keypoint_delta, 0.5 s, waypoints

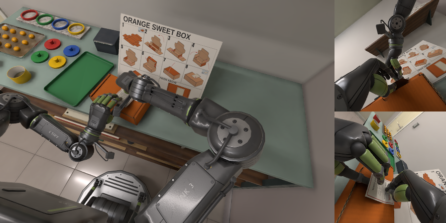R -125 564 390, 6 95 30, -75 -16 65, 0, tips 12 49 122, 21 51 126, 3 52 125, -12 51 122, -28 53 109. L -162 550 323, 40 34 85, -15 94 -31, 18, tips 15 -29 124, 21 -63 126, 4 -62 125, -12 -63 122, -28 -64 109. Base. Camera 1510, 6 89 46, 100 -6 0

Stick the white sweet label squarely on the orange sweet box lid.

R499506498502500499502500499t501495500i501499500m501500501r500501500l500500500 L500501500499504498500496501t501503500i500500500m500500500r500500500l500499500 B500500500
